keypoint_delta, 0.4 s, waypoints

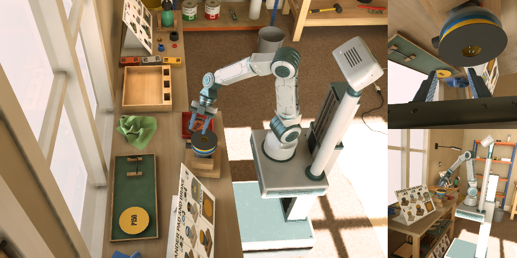R 49 1310 1101, -28 78 -56, 90 1 -43, 51. Base. Camera 1530, 2 77 64, 100 -2 0

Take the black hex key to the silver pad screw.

R495497500501500498502499499 B500500500
